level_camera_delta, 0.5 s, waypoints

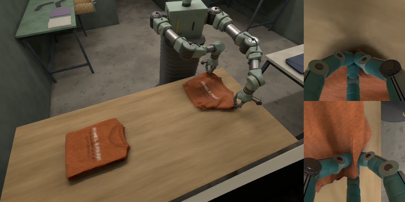R 469 846 956, 3 100 1, 31 -2 95, 1, tips 0 -12 146, 7 3 148, -7 2 148. L 579 841 598, 1 100 0, -37 0 -93, 0, tips 0 7 148, 7 -4 148, -7 -6 149. Base. Camera 893, -2 79 61, 100 2 0

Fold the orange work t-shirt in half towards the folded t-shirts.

R474460491501500497539t500528481i464480465m537480464 L472464493497500499546t500467476i465521465m537524462 B500500500
